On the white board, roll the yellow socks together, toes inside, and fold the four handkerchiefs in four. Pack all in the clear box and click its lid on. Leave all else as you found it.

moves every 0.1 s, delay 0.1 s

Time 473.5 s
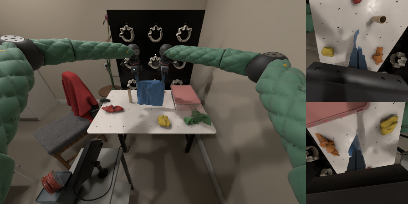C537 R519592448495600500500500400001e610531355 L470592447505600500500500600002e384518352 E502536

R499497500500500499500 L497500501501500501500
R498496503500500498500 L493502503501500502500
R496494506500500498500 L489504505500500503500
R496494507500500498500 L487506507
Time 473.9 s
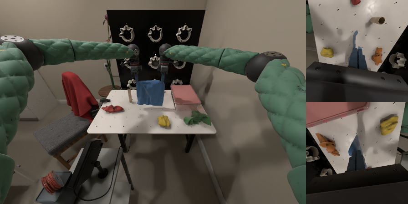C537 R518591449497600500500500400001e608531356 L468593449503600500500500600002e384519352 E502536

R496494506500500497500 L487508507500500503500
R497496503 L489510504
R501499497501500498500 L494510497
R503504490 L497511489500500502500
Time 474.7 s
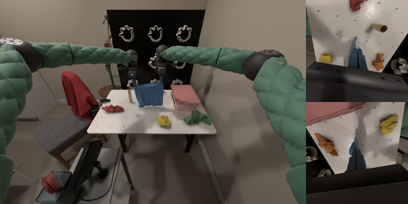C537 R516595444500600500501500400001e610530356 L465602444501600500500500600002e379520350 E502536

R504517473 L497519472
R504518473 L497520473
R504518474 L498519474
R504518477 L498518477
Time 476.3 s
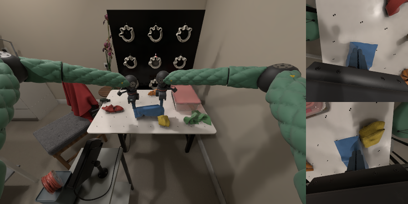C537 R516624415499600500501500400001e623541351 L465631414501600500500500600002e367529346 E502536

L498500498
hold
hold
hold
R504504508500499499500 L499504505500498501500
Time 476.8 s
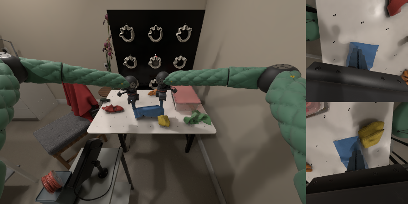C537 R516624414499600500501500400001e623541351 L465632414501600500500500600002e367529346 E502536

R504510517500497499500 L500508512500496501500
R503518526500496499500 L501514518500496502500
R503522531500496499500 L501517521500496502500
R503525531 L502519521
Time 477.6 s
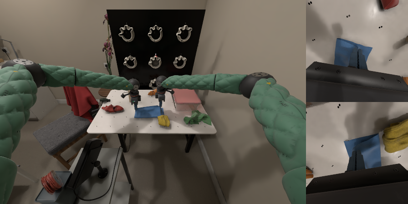C537 R516642434500600499506499400001e612552356 L466645427500600499494501600002e377538352 E502536

hold
hold
hold
hold
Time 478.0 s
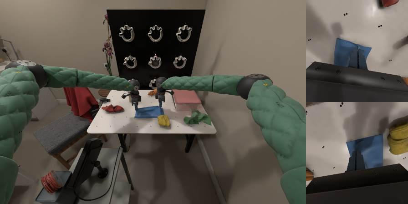C537 R516642435500600500506500400001e611553357 L466645428500600500494500600002e377538353 E502536

R507499503 L507499500
R513499507 L513499501e517504509
R518498508 L518498501
R516498507 L517497502
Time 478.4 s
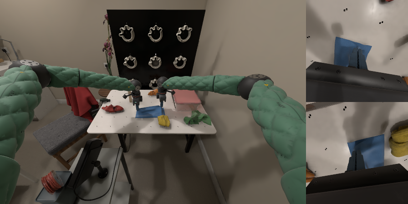C537 R520643437500600500506500400001e613553356 L470646429500600500494500600002e380538354 E502536

R508502504 L508500501
R498506502 L499503501
R490510500 L493506501
R486511499 L491507501
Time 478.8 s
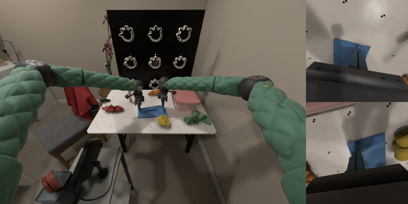C537 R520646439500600500506500400001e611555357 L471647430500600500494500600002e381539355 E502536

R485510498 L490506501
R486508497 L491505501
R489506497 L493503501
R491505497 L495503500
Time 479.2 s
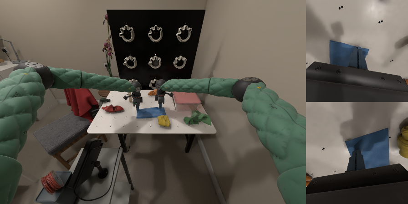C537 R515650438500600500506500400001e607558358 L468650430500600500494500600002e380541354 E502536

R497504500 L497504501
R503503503 L499505502
R507501504 L500504502
R507500504 L501503501
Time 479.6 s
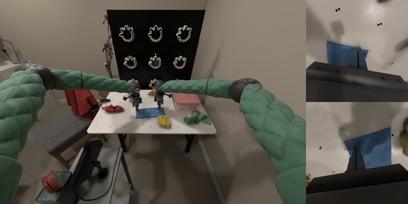C537 R515652439500600500506500400001e606559358 L467652431500600500494500600002e380542355 E502536

hold
R502499500
L500498499
hold
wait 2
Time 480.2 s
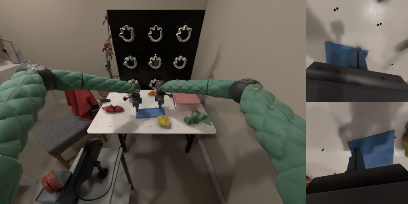C537 R516652440500600500506500400001e606559358 L467653432500600500494500600002e380543355 E502536

R501493498 L502498499
R502487497 L503498499
R503481497 L505497499
R504478496 L505497499
R504480496e498495501 L505497499
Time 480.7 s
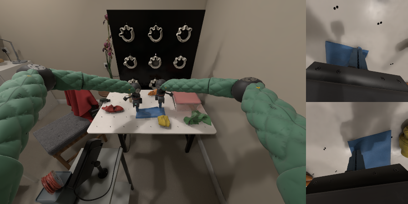C537 R516647439500600500506500400001e608556358 L468653432500600500494500600002e381543355 E502536

R503484497e495495502 L504498499
R502491498e494500502
hold
hold
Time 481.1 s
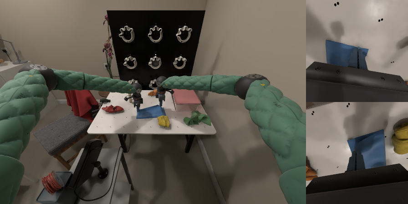C537 R517643439500600500506500400001e609553357 L469653432500600500494500600002e382543356 E502536

R501497500500500500534
hold
hold
hold
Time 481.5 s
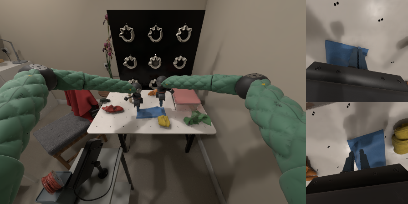C537 R517642439500600500506500400035e609553357 L469653432500600500494500600002e382543355 E502536

hold
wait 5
R501502495500506500500
R503506492500512500500
R504510488500515500500
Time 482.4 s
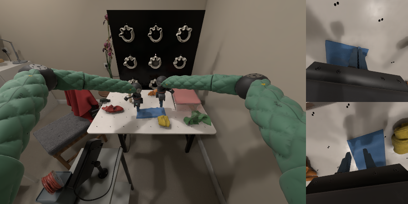C537 R517643438500600500501500400035e610553357 L469653432500600500494500600002e382543355 E502536

R505513485500515500500
R504514486500515500500
R503514489500514500500
R502512494500509500500
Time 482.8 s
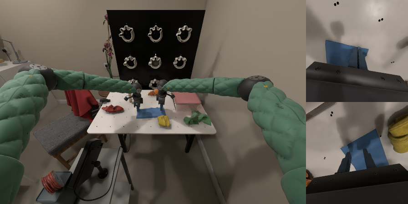C537 R519649433500600500480500402035e613556356 L469653432500600500494500600002e382543355 E502536

R502510497500504500500
R501507499
R500505499500500500494
R500502498
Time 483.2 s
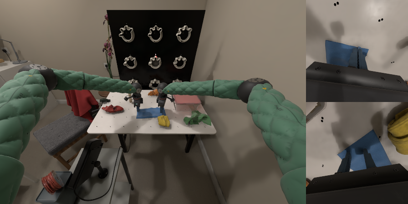C537 R519654432500600500474500403035e613558356 L469653432500600500494500600002e382543355 E502536

R500500497501500500490
R500500496500500501490
R500499496500500501490
R500499495
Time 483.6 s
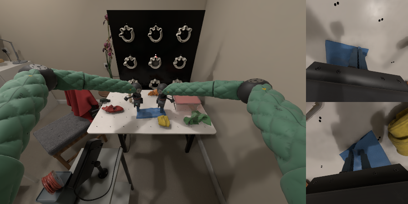C537 R519654431500600500474500403015e614558356 L469653432500600500494500600002e382543356 E502536

R499499494500500500495
R499499494
R499499494500500500496
R500499494
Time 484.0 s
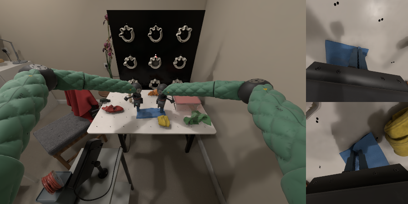C537 R518654429500600500474500403003e614558355 L469653432500600500494500600002e382543356 E502536

R500499495500500500495
R500499496
hold
R500499498
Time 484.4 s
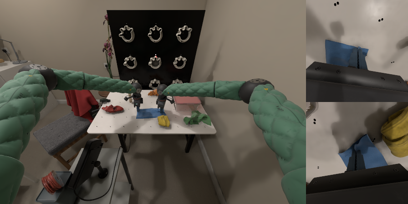C537 R518654428500600500474500404002e615558355 L469653432500600500494500600002e382543356 E502536

R500498498
R499493495
R498488493
R498483490
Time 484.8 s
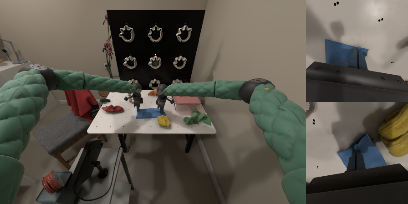C537 R518652427500600500474500403002e615557355 L469653432500600500494500600002e382543355 E502536

R497484487
R497493486
R497503486
R498508488
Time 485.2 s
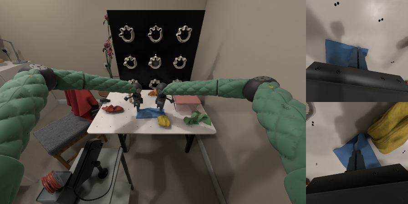C537 R516649422500600500474500403002e617555354 L469653432500600500494500600002e382543356 E502536

R498508491
R499504494
hold
hold
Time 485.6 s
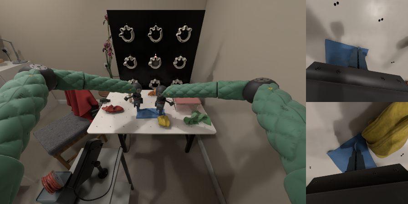C537 R516652419500600500474500403002e617556354 L469653432500600500494500600002e382543355 E502536

hold
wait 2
R502501504
R503503509
R503504508
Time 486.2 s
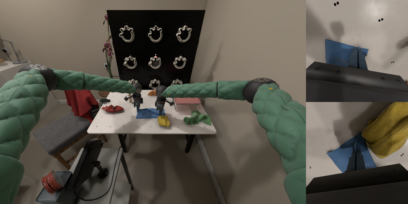C537 R516652421500600500474500403002e617557354 L469653432500600500494500600002e382543356 E502536

R502503504
R501502501
R501500500500500500514
R501500501500500500507e491503504
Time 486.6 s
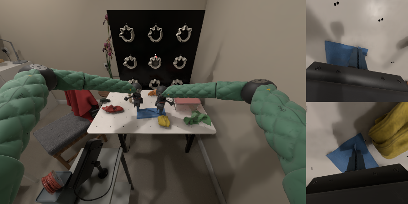C537 R517654423500600500474500403010e616558355 L469653432500600500494500600002e382543356 E502536

R501500502500500500504e492503503
R502500504500500500497
R502500505500500500512
R502500504
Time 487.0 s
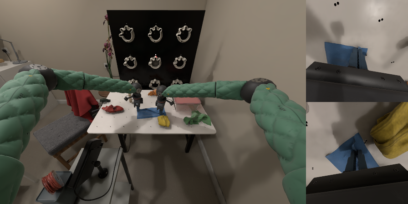C537 R517654424500600500474500404012e615557355 L469653432500600500494500600002e382543356 E502536

R502500504500500500516
R502500504
R501500504500500500508
R501500502
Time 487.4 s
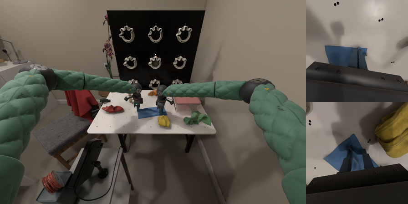C537 R518654426500600500474500404036e615558355 L469653432500600500494500600002e382543356 E502536

R501499501
R501498500
R501494500
R501484499
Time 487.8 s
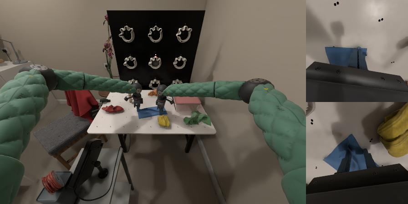C537 R518653427500600499474500404036e615557355 L469653432500600500494500600002e382543356 E502536

R501474499
R500469498
R500472499
R500483499
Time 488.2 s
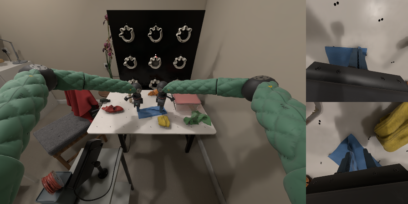C537 R518643427500600500474500403036e616552355 L469653432500600500494500600002e382543356 E502536

R501493499
hold
hold
R500498500501498500500 L502492494500495500500
